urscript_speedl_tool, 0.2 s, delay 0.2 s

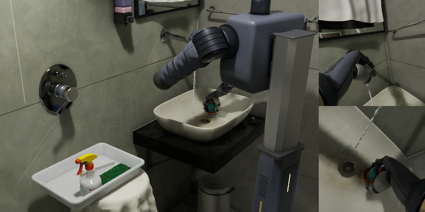R 295 847 2002, 0 100 1, -78 0 62, 49, tips 15 16 124, 22 80 125, 4 80 125, -12 73 122, -27 74 109. L 219 453 1968, 19 68 71, 46 57 -68, 0, tips 15 -38 122, 17 -57 124, 7 -45 63, -10 -42 56, -22 -42 51. Base. Camera 1622, 0 38 93, 100 0 0

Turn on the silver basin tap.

speedl(in_tool([0.000, 0.000, 0.000, 0.00, 0.00, 0.00]), a=5) # right
rq_move(163) # right
set_thumb([0.000, 0.000, 0.000]) # right
set_index([0.000, 0.000, 0.000]) # right
set_middle([0.000, 0.000, 0.000]) # right
set_ring([0.000, 0.000, 0.000]) # right
set_little([0.000, 0.000, 0.000]) # right
speedl(in_tool([0.004, 0.003, -0.003, 0.02, -0.02, 0.07]), a=5) # left
rq_move(255) # left
set_thumb([0.000, 0.000, 0.000]) # left
set_index([0.000, 0.000, 0.000]) # left
set_middle([0.000, 0.000, 0.000]) # left
set_ring([0.000, 0.000, 0.000]) # left
set_little([0.000, 0.000, 0.000]) # left
set_base([0.000, 0.000, 0.00])
